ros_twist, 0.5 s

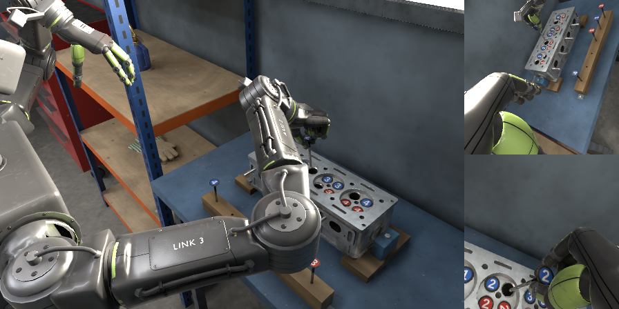R 627 -139 214, 20 -2 -98, 97 -16 20, 0, tips 15 38 124, 16 59 125, 7 45 64, -10 42 57, -22 41 52. L 294 190 372, -1 -1 -100, -77 63 0, 96, tips 15 12 123, 21 -106 124, 4 -106 125, -13 -107 122, -28 -104 102. Base. Camera 75 -607 718, 46 66 -60, 79 -61 -6

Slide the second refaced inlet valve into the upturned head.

right_twist: {linear: {x: 0.002, y: 0.000, z: -0.013}, angular: {x: 0.00, y: -0.01, z: 0.00}}
right_gripper: {position: 0.000}
right_thumb: {thumb_x: 0.000, thumb_y: 0.000, thumb_z: 0.000}
right_index: {index_x: 0.000, index_y: 0.000, index_z: 0.000}
right_middle: {middle_x: 0.000, middle_y: 0.000, middle_z: 0.000}
right_ring: {ring_x: 0.000, ring_y: 0.000, ring_z: 0.000}
right_little: {little_x: 0.000, little_y: 0.000, little_z: 0.000}
left_twist: {linear: {x: -0.001, y: 0.000, z: 0.000}, angular: {x: 0.00, y: 0.00, z: 0.00}}
left_gripper: {position: 0.096}
left_thumb: {thumb_x: 0.000, thumb_y: 0.000, thumb_z: 0.000}
left_index: {index_x: 0.000, index_y: 0.000, index_z: 0.000}
left_middle: {middle_x: 0.000, middle_y: 0.000, middle_z: 0.000}
left_ring: {ring_x: 0.000, ring_y: 0.000, ring_z: 0.000}
left_little: {little_x: 0.000, little_y: 0.000, little_z: 0.000}
cmd_vel: {linear: {x: 0.000, y: 0.000}, angular: {z: 0.000}}
